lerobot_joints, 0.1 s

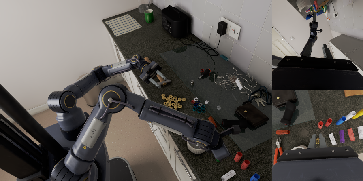R joints -31 61 -77 80 64 45 138, 647 -328 85, 49 -10 -86, -18 -98 1, 11. L joints 48 92 99 90 143 -46 90, 554 37 211, 16 -99 5, 86 17 48, 36. Torso joints 528. Camera 307 -559 844, 13 68 -72, 92 -35 -17
{"right_j1.pos": -31.2, "right_j2.pos": 60.9, "right_j3.pos": -77.4, "right_j4.pos": 80.4, "right_j5.pos": 64.2, "right_j6.pos": 45.0, "right_j7.pos": 138.2, "right_grip.pos": 10, "left_j1.pos": 47.8, "left_j2.pos": 91.7, "left_j3.pos": 99.4, "left_j4.pos": 90.3, "left_j5.pos": 143.0, "left_j6.pos": -45.9, "left_j7.pos": 90.0, "left_grip.pos": 33, "t1.pos": 527.5}

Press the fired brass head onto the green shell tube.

{"right_j1.pos": -29.4, "right_j2.pos": 61.0, "right_j3.pos": -77.2, "right_j4.pos": 77.0, "right_j5.pos": 60.8, "right_j6.pos": 50.0, "right_j7.pos": 136.8, "right_grip.pos": 8, "left_j1.pos": 47.8, "left_j2.pos": 91.8, "left_j3.pos": 99.4, "left_j4.pos": 90.3, "left_j5.pos": 143.0, "left_j6.pos": -45.9, "left_j7.pos": 89.9, "left_grip.pos": 33, "t1.pos": 527.5}
